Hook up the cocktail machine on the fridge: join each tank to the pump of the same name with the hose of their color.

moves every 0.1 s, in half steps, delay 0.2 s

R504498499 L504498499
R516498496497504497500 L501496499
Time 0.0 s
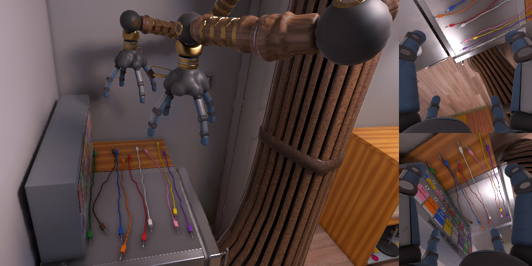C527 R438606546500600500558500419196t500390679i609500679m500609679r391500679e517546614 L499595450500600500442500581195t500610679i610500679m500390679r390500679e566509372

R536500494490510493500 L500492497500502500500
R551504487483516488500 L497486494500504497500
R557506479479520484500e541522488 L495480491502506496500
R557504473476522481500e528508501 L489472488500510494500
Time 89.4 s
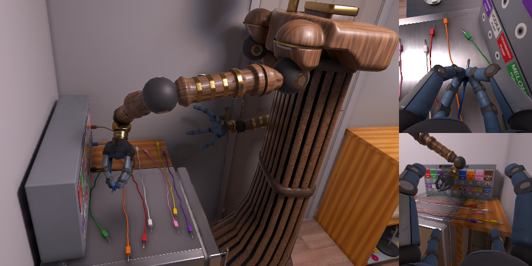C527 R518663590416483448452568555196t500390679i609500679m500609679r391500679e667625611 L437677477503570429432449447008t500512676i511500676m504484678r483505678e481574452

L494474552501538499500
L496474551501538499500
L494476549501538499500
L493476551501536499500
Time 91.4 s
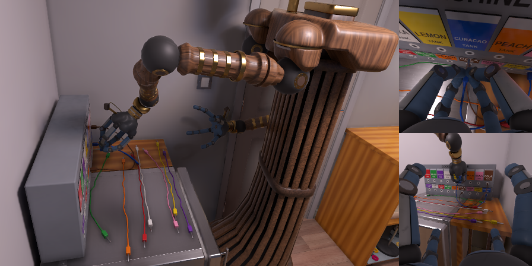C527 R518663590416483448452568555196t500390679i609500679m500609679r391500679e667625611 L416659514438573470423453544008t500512676i510500676m504484678r483505678e480545455

L480492494506496478500
L478492494506498483500
L482498495503500492500
L487504495501500499500
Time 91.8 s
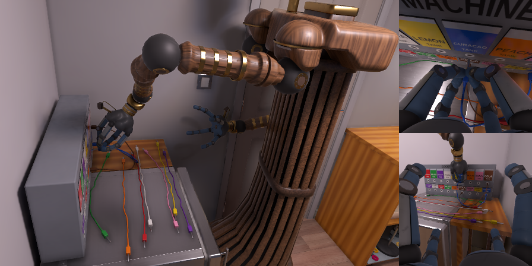C527 R518663590416483448452568555196t500390679i609500679m500609679r391500679e667625611 L414659514445578471419459542008t500512676i510500676m504484678r483505678e480544454

L492508497500500506500
L494508497497500511500
L494504497495500515500
L494502497495500513500
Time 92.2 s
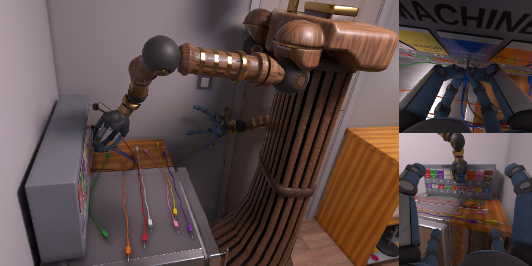C527 R518663590416483448452568555196t500390679i609500679m500609679r391500679e667625611 L410660513446579471419459541008t500512677i510500676m504484678r483505678e480545453

L496502498498500510500
L496500498
hold
L496498498499500501500
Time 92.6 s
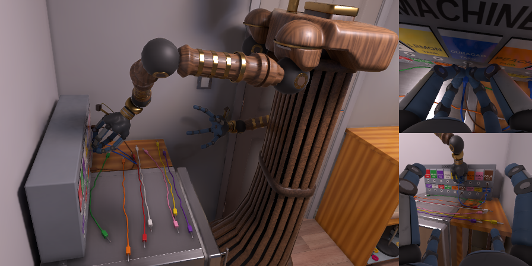C527 R518663590416483448452568555196t500390679i609500679m500609679r391500679e667625611 L409661512439574470422453542008t500512676i510500676m504484678r483505678e479547455

hold
Lt500496497i493501495m496514492r514495492
L497502497t500490493i484501489m496523486r523495486
L496504496t500486490i478501485m496528481r528495481
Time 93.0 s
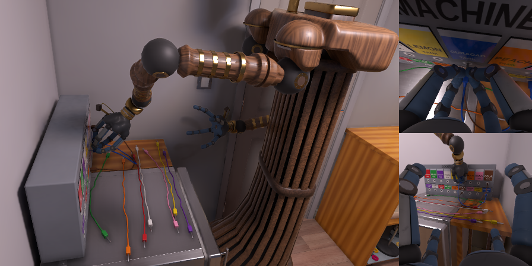C527 R518663590416483448452568555196t500390679i609500679m500609679r391500679e667625611 L409661513439573469422453542008t500511676i510499676m504484678r483505678e479547455

L493502496m496528481r528495481
L489502494t500486491i479501485
L487504493
L485504493
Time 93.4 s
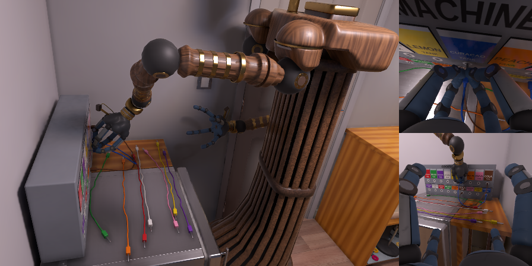C527 R518663590416483448452568555196t500390679i609500679m500609679r391500679e667625611 L408661513439573469423453543006t500510675i509499675m504485677r484505677e479548455

Lr527495482
hold
hold
L499504496t500493496i489501493m498515492r514497492
L500504497t500499500i499500500m500501500r501500500e498498504
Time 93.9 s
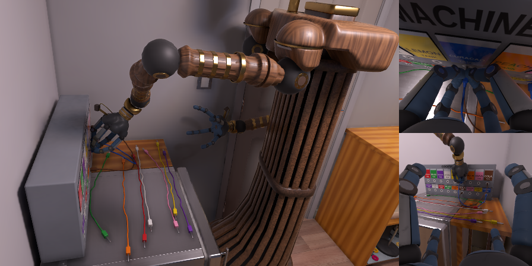C527 R518663590416483448452568555196t500390679i609500679m500609679r391500679e667625611 L407661512439573469423453543006t500510675i509499674m504485677r485505677e479548455

L499502496t500501500i501500500m500499500r499500500
Lt500502500i502500500m499499500r498500500
L499500496t500502499i502500499m499499499r498500499
L504498499500500500500t500499499i499500499m499502499r501500499
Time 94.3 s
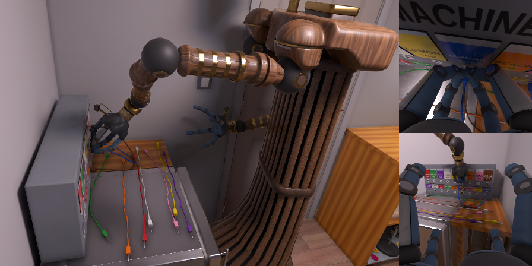C527 R518663590416483448452568555196t500390679i609500679m500609679r391500679e667625611 L407661512439573469423453543009t500511676i511499675m505483679r483505678e479547456

L521504505498508507500t500504500i505500500m499496499r495499500
L539512510497518514500t500504504i506501505m495501501r497494502
L549514511497522514500t500502504i504501505m495498501
L549512511497520514500t500504502i501501503m497498501r498496501e505522479
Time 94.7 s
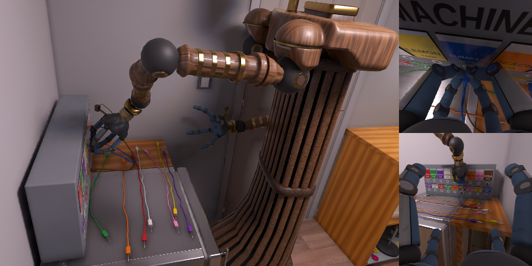C527 R518663590416483448452568555196t500390679i609500679m500609679r391500679e667625611 L408661512437571470425452545012t500513675i512499674m505482678r481506677e479547455

L535508511500514508500t500497498i500501499m499501499r501499499e506534478
Lt500495498i497500498m500504499r504500499e506528480
L503500500500500500500m500505499r504500499
L497498500t500499501i500500501m500500501r501500501
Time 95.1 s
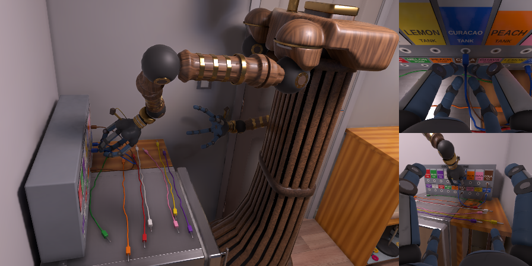C527 R518663590416483448452568555196t500390679i609500679m500609679r391500679e667625611 L416663515426564479437446555019t500519679i517500679m500480679r479500679e480551451

L492496500t500499501i499500502m500503501r503500501
L486496497i499500501r504500501
L483498494t500497499i497500499m500503499r503500499
L480498491t500499500i501501501m500501500r503500500
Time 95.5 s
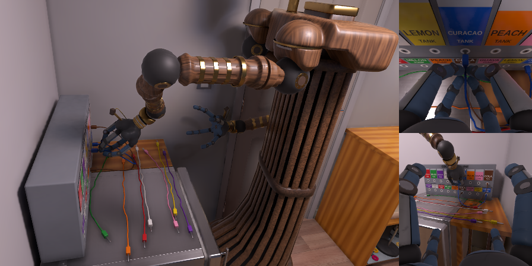C527 R518663590416483448452568555196t500390679i609500679m500609679r391500679e667625611 L416664515427564479437446555013t500516679i516500678m500483678r481500679e481553450

L475498491t500501500i502503501m500501500
L469500488i503505502r501500500
L464500485t500505502i504506502
L462500483i505510503m501503498
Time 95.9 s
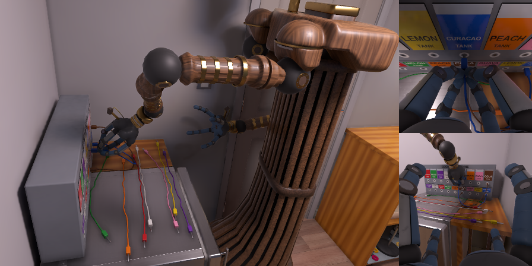C527 R518663590416483448452568555196t500390679i609500679m500609679r391500679e667625611 L413663515427565479437446555007t500511677i512494677m500484680r485500679e481553450

L473502487t500506504i506508504m501504498
Lt500508505i507512505m501504498
Lt500509505i507513505m502505498
Lt500510505i508514505
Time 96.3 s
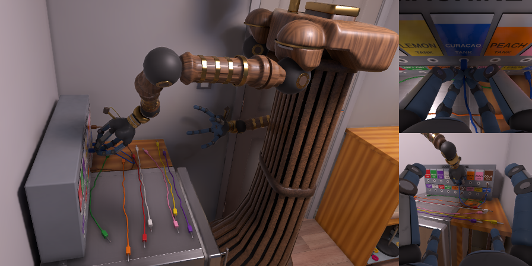C527 R518663590416483448452568555196t500390679i609500679m500609679r391500679e667625611 L410663514427565479437446555007t500510676i511492676m499484680r485499679e481552449

L482502490t500513505i512512505m502502498r497501500
L500504494t500521505i520513505m502495497r492501500
L517504500t500526505i526514505m502489498r488500500
L524500505t500517501i528514505m501489500
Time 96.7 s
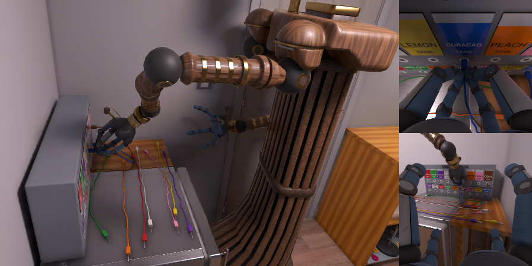C527 R518663590416483448452568555196t500390679i609500679m500609679r391500679e667625611 L410663514427565479437446555007t500511677i511494677m500484680r485500679e481552449

L525492506499502501500t500500498i524510504m499493502
L525486506500506500500t500492497i508501501r498500500
L528482506500510500500i493492499
L535478511500518500500t500496499i489491498
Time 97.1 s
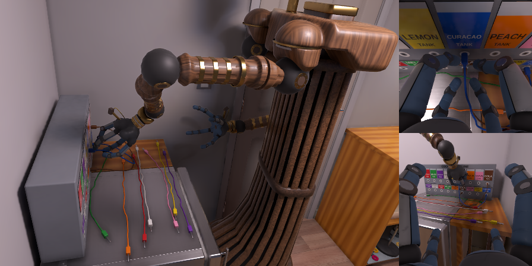C527 R517663590416483448452568555196t500390679i609500679m500609679r391500679e667625611 L415663515426564480437446556040t500533680i539510681m501474679r473500679e481553449

L545476521500526497500i491494498
L551478534500530497500
L554488542500532497500
L552498549501534499500
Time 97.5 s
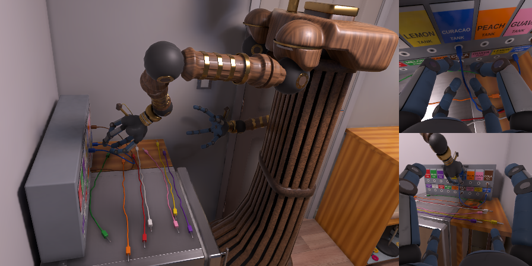C527 R518663590416483448452568555196t500390679i609500679m500609679r391500679e667625611 L423658519425565492446447565034t500527679i529501679m500473679r474500679e483547445

L550506555501536499500i499500500
L547514558499536499500
L542516559500536497500t500503500i503500500m500497500r496500500
L542518559500536497500t500509500i509500500m500491500r491500500
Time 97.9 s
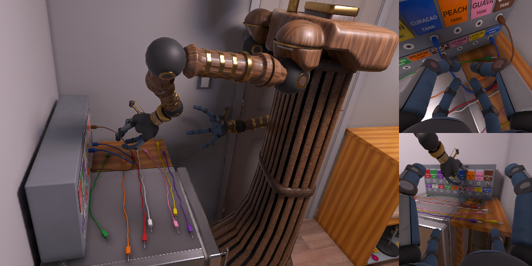C527 R518663590416483448452568555196t500390679i609500679m500609679r391500679e667625611 L434658531426566512465447577034t500527679i527500679m500473679r473500679e484544444

L541522558500534497500t500513500i513500500m500486500r486500500
L538524558500534497500r489500500
L535524558500536497500
L534524559501536499500
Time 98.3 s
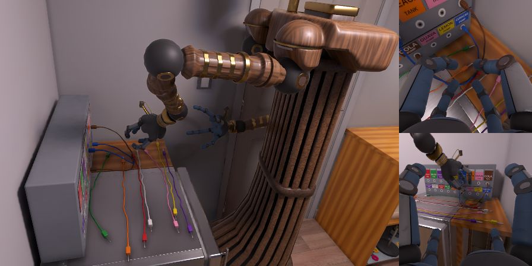C527 R518663590416483448452568555196t500390679i609500679m500609679r391500679e667625611 L444663545433568530486448584055t500538679i537500679m500463679r463500679e483546446

L534526559501534499500
L530532557499534499500
L525536556499534499500
L517536550500532497500
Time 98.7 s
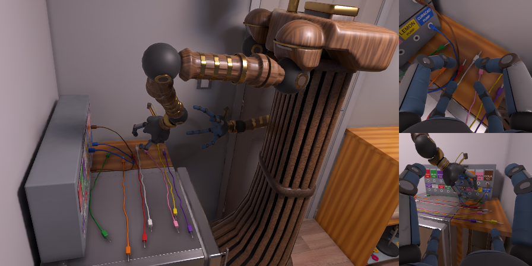C527 R518663590416483448452568555196t500390679i609500679m500609679r391500679e667625611 L451669558444568547508448585062t500540679i540500679m500459679r459500679e481549450

L509536538500528497500
L502530523499520499500
L498520513500514500500
L497508506
